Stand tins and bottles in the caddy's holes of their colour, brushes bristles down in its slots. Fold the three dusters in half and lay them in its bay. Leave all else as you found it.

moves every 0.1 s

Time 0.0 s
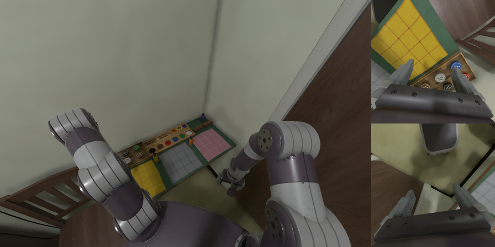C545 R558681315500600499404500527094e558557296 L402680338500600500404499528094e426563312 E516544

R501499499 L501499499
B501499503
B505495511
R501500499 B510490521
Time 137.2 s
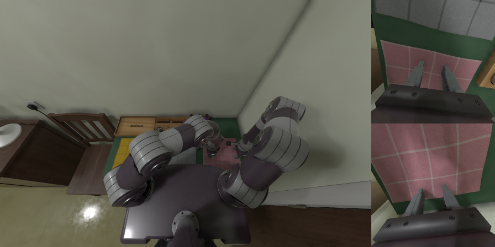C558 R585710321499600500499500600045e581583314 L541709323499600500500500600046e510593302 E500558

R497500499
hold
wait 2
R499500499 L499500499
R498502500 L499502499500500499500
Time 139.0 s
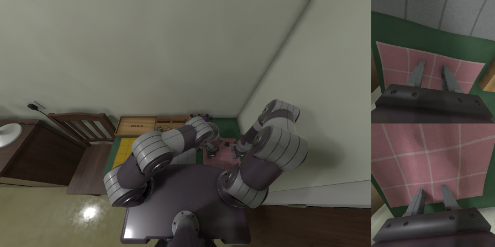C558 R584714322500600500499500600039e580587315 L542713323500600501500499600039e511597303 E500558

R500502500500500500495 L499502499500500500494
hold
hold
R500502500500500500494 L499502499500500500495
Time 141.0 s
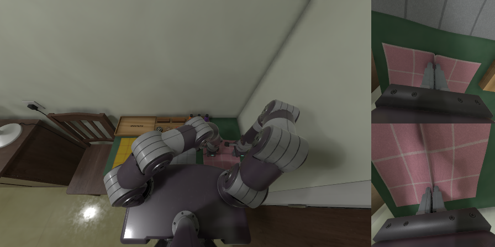C558 R584714322500600500499500600007e579587314 L542713323500600501500499600007e511596303 E500558

R499502500500500500497 L498502500500500500497
hold
hold
hold
R500502500500500500497 L499502499500500500497
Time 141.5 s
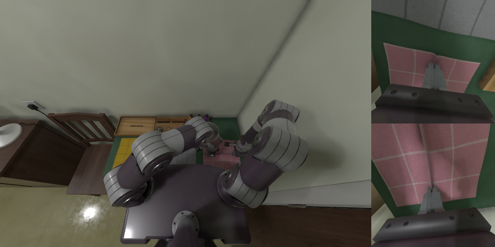C558 R584714322500600500499500600003e579587314 L541713323501600501500499600003e511596303 E500558

hold
hold
R499502500501500500504 L498502499500500500504
hold
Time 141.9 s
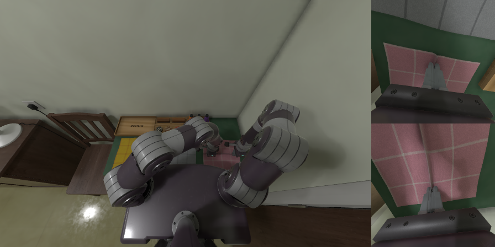C558 R584714322500600500500500600002e579587314 L542713323501600501500499600002e511596303 E500558

R499502500500500500500
hold
hold
hold
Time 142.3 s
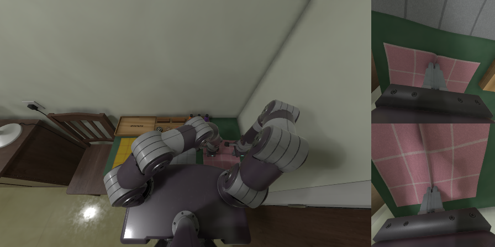C558 R584714322500600500500500600002e579587314 L542713323501600501500499600002e511596303 E500558

R499500500e499502497 L498500499
R499498500e499499497 L498498499e499500500
R499492500 L499492499
R499485499e500487497 L499486500e498495499
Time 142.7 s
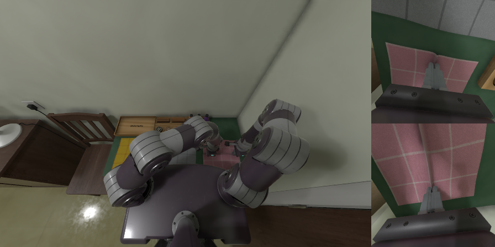C558 R583711321500600500499500600002e578585313 L541710323501600501500499600002e510595302 E500558

R499480499 L499480499
R499476499e496479492 L499475499e497490498
R499473499 L499473499
R499472499 L499472499
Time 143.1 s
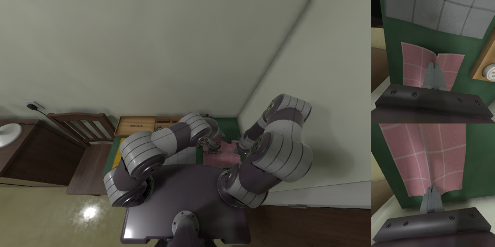C558 R584700321500600500500500600002e576576310 L541699323501600501500499600002e507587300 E500558

R499471499 L499471499
R499472499 L499472499
R499472499 L499472499
R500472500 L500473500
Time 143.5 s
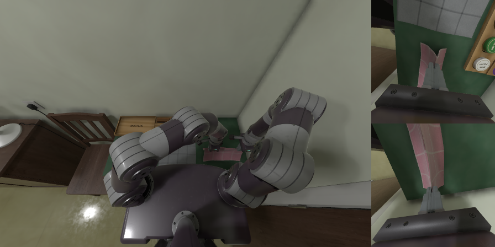C558 R584688322500600500499500600002e573565304 L541687323501600501500499600002e504578298 E500558

R499473499 L500474500
R499475499 L499475499
R499479499 L499478499
R499484499 L499483499
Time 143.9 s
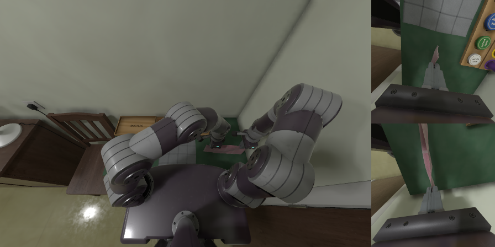C558 R584678322500600500500500600002e569557298 L541677323501600501500499600002e501570296 E500558

R499489500 L499490499
R500494500 L500495500
L500497500
R499499499
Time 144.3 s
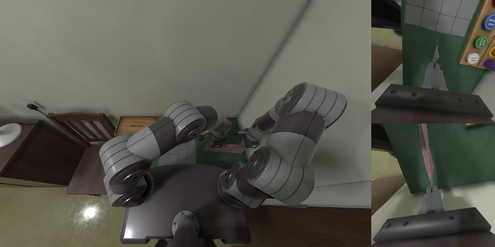C558 R584676322500600500500500600002e568555297 L541675323500600501500499600002e500569296 E500558

hold
hold
hold
hold
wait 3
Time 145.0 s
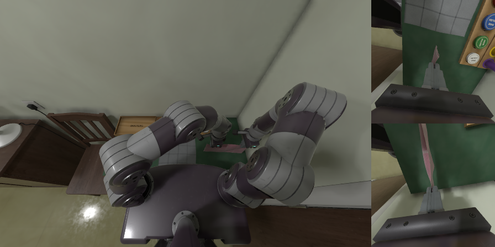C558 R584676322500600500500500600002e568555297 L541675323500600501500499600002e500569296 E500558

hold
B499506500
B496517500
B492529500
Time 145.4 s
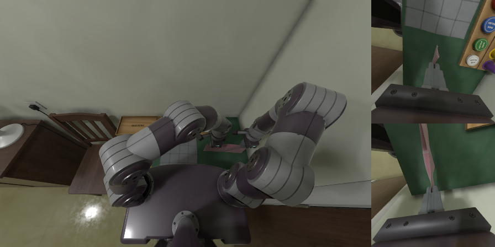C558 R582676321500600500500500600002e567555296 L540675323500600501500499600002e499569295 E500558

B489540500
B487549501
L497499498 B486556501
B485559500
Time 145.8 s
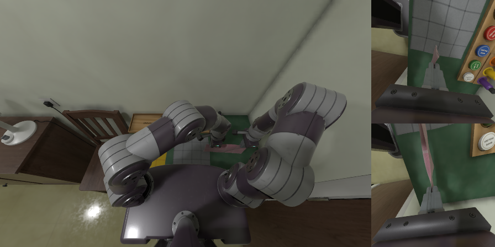C558 R583676322500600500499500600002e567555297 L541675323501600501500499600002e499568296 E500558

B485559500
B485558500
B486552500
B488545501
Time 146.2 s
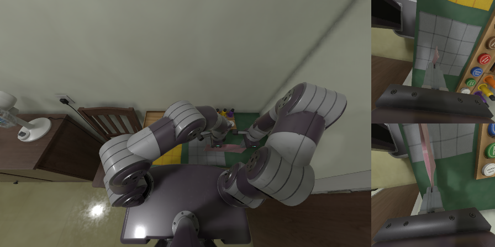C558 R584676322500600500500500600002e569555297 L542675323501600501500499600002e501569296 E500558

B491535501
R502500501500500501500 B494525500
R502500501 B497511500
hold
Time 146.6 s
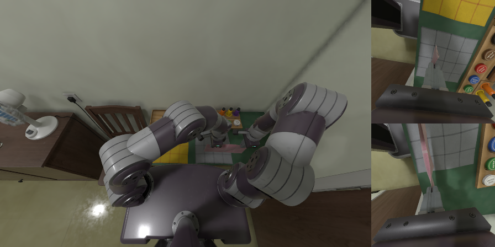C558 R585675322500600500500500600002e571555297 L542674323501600501500499600002e502569296 E500558

hold
hold
R498499499
hold
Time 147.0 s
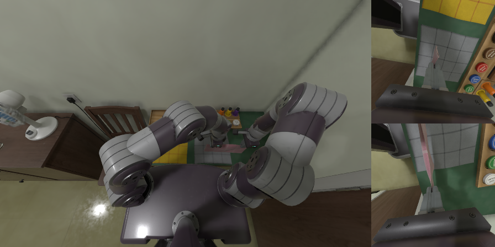C558 R583676322500600500500500600002e568555297 L541675323500600501500499600002e499569295 E500558

hold
hold
hold
hold
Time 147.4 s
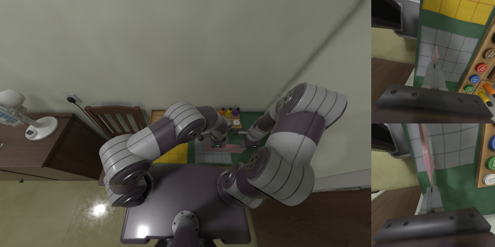C558 R584676322500600500500500600002e568555297 L541675323500600501500499600002e500569296 E500558

hold
hold
R498499499 L498499499
R497499500 L497499500
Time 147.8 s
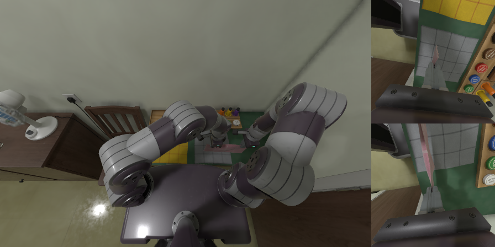C558 R584676322500600500500500600002e568555297 L541675323501600501500499600002e500569296 E500558

R496499501 L495499501
R493499501 L493499501
R489499502 L490499502
R486499504 L487499503
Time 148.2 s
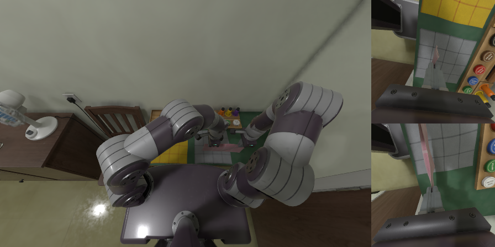C558 R580676323500600500500500600002e567555297 L538675324501600501500499600002e498568296 E500558

R483499506 L483499505
R480499507 L480499507
R477498508 L477499508
R474498508 L474499508
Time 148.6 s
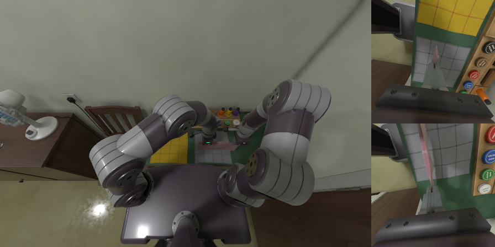C558 R571676326500600500500500600002e562555299 L529675328501600501500499600002e494566298 E500558

R470499509 L471498509
R468499511 L469499510
R466499512 L466499511
R465499512 L465498512
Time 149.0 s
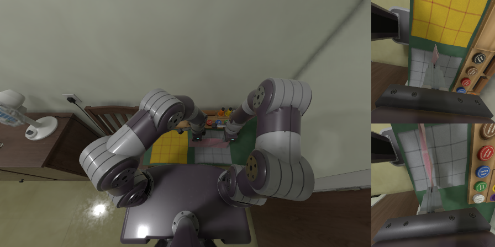C558 R558676331501600499500501600002e555555302 L515674333501600501500499600002e487563300 E500558

R465498512 L465499511
R464498513 L464499511
R463499513 L465498512
R463499512 L465498512
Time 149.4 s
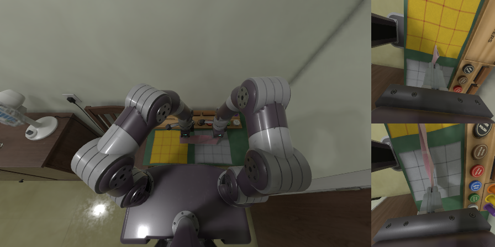C558 R542675337501600500500500600002e546556305 L500674338501600501500499600002e479561303 E500558

R464499512 L464499512
R465499512 L465499512
R464499512 L465499511
R464499512 L465499511
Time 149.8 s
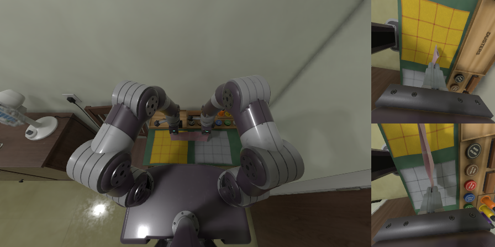C558 R527675342501600500500500600002e538558308 L484674344501600501500499600002e471560306 E500558

R465499512502500501500 L465499512502500500500
R465498512504500501500 L466499513503500500500
R465498513505500501500 L465498513505500501500
R465499514505500501500 L465498513506500501500
